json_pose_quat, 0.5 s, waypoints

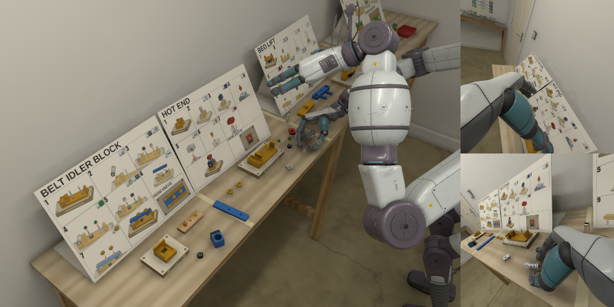R 670 130 17, -6 78 -62, 100 7 -1, 21, tips 22 29 153, 22 87 155, 9 55 93. L 697 343 425, 66 -44 -61, -42 -89 19, 119, tips 21 13 152, 30 -130 154, 6 -130 154. Base. Camera 399 1344 1017, 33 -68 -65, -90 -44 0
{"right": {"position": [0.670, 0.130, 0.017], "rotation": [0.321, -0.615, -0.656, -0.296], "gripper": 0.021, "thumb": [0.022, 0.029, 0.153], "index": [0.022, 0.087, 0.155], "middle": [0.009, 0.055, 0.093]}, "left": {"position": [0.697, 0.343, 0.425], "rotation": [0.178, 0.885, -0.155, 0.402], "gripper": 0.119, "thumb": [0.021, 0.013, 0.152], "index": [0.030, -0.130, 0.154], "middle": [0.006, -0.130, 0.154]}, "base": [0.000, 0.000, 0.000]}

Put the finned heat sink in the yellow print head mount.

{"right": {"position": [0.670, 0.128, 0.016], "rotation": [0.321, -0.616, -0.656, -0.296], "gripper": 0.011, "thumb": [0.022, 0.038, 0.152], "index": [0.023, 0.080, 0.154], "middle": [0.009, 0.055, 0.090]}, "left": {"position": [0.697, 0.343, 0.424]}}
